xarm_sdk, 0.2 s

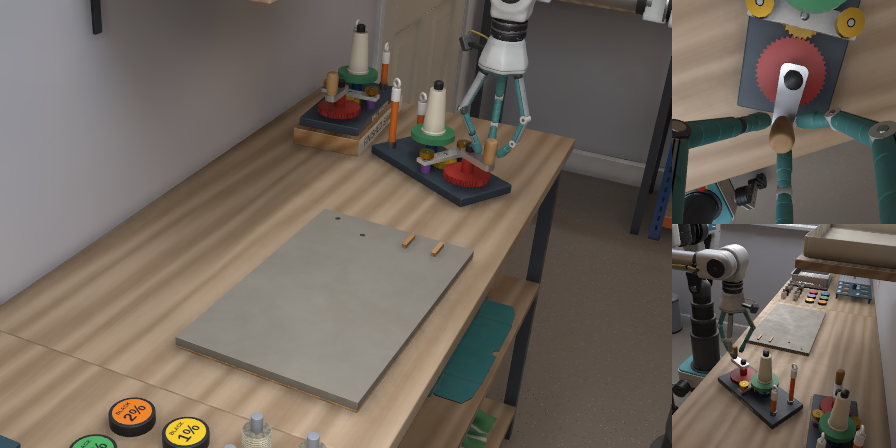R 453 -544 104, 1 -1 -100, -74 -68 0, 28, tips 0 -21 199, 17 10 199, -18 11 200. Base. Camera 60 949 746, 37 -80 -47, -89 -44 6
arm.set_servo_cartesian([453.4, -544.5, 103.7, -179.8, -1.0, -47.5])
arm.set_gripper_position(138)
arm.move_thumb(0.0, -20.7, 199.0)
arm.move_index(17.3, 9.8, 199.1)
arm.move_middle(-18.2, 11.0, 199.5)
base.move(0.0, 0.0, 0.0)

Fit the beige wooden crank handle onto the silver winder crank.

arm.set_servo_cartesian([453.3, -544.5, 103.7, -179.9, -1.0, -47.5])
arm.set_gripper_position(149)
arm.move_thumb(0.0, -21.3, 199.4)
arm.move_index(19.0, 11.2, 199.2)
arm.move_middle(-18.7, 10.9, 199.5)
base.move(0.1, -0.2, 0.0)
